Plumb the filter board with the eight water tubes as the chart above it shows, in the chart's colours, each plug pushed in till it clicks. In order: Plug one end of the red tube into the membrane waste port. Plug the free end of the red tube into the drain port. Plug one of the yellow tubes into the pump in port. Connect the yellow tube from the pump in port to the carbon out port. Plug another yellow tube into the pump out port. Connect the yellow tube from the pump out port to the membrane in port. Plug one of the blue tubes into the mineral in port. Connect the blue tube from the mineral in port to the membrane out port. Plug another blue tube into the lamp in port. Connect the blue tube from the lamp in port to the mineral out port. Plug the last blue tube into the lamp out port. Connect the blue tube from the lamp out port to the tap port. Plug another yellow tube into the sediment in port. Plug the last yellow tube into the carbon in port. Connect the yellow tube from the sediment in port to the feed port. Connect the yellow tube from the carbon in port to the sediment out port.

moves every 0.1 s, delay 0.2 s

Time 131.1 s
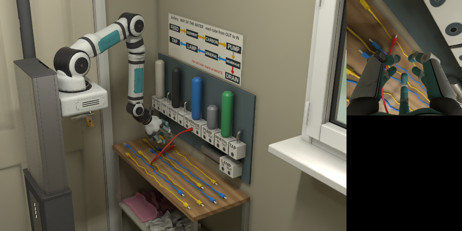C522 R493762818549581533549506413040t500472647i527492647m516523647r483523646l474491647e458611793

R511521519493494508500
R509512512497497504500
R506507507499499502500
R503503504
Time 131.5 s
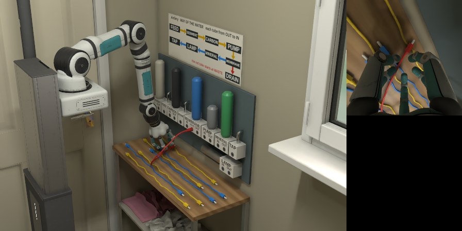C522 R496774828534591526558502418040t500472647i527492647m516523647r483523646l474491647e459618794

R502501502
R501500500
hold
R500499499
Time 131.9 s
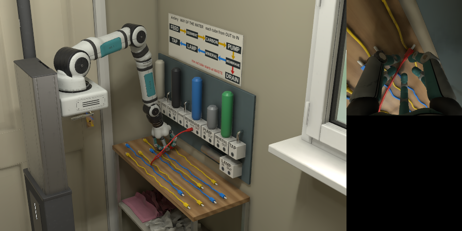C522 R498776831532592525559502419040t500472647i527492647m516523647r483523646l474491647e460621794

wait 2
R500500501501502500500
R502502503502503501500
R505504506
R507504509500501501500
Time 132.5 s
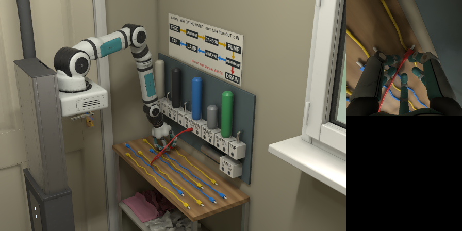C522 R498777831532591525558502418040t500472647i527492647m516523647r483523646l474491647e460621794

R508504509
R507504508499500501500
R506504505498500501500
R504504504497500502500
